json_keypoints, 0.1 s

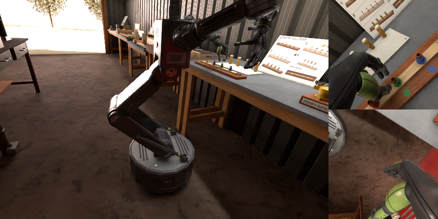R 288 -305 1010, -87 -16 -47, 50 -30 -81, 96, tips 15 -12 123, 21 106 124, 4 106 125, -13 107 122, -28 104 102. L 442 138 907, 9 -2 -100, -100 2 -9, 18, tips 15 -30 125, 24 -63 125, 7 -64 125, -10 -40 66, -21 -39 59. Base. Camera -233 -1052 1132, 19 87 -45, 98 -19 5
{"right": {"points": [391.9, -285.5, 1066.9, 258.9, -287.9, 1057.6, 316.8, -322.7, 963.3], "thumb": [14.9, -12.0, 123.1], "index": [21.1, 105.7, 124.2], "middle": [3.9, 106.3, 125.3], "ring": [-12.5, 106.7, 121.6], "little": [-28.1, 104.4, 102.2]}, "left": {"points": [431.6, 141.2, 1027.0, 423.1, 138.7, 905.8, 461.4, 138.0, 909.2], "thumb": [14.8, -29.8, 124.6], "index": [23.8, -62.9, 125.0], "middle": [6.7, -63.5, 125.1], "ring": [-10.2, -40.2, 66.1], "little": [-21.2, -39.1, 59.4]}, "base": [0.0, 0.0, 0.000]}

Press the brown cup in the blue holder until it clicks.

{"right": {"points": [391.4, -288.3, 1066.8, 258.5, -291.0, 1057.3, 316.5, -326.0, 963.2]}, "left": {"points": [440.4, 97.4, 1026.8, 433.2, 96.6, 905.5, 472.1, 95.1, 909.5], "thumb": [14.9, -30.1, 124.7], "index": [23.8, -63.0, 125.0], "ring": [-10.3, -40.3, 66.2], "little": [-21.7, -38.8, 59.4]}, "base": [-0.1, 0.0, 0.000]}
